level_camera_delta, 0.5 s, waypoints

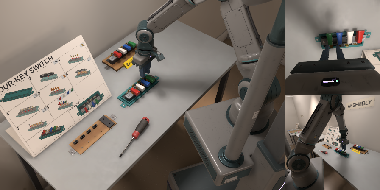R 17 998 1026, 0 100 0, -66 0 -75, 23. Base. Camera 1076, 0 75 67, 100 -1 0

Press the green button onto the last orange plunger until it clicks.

R474495498500500500500 B500500500
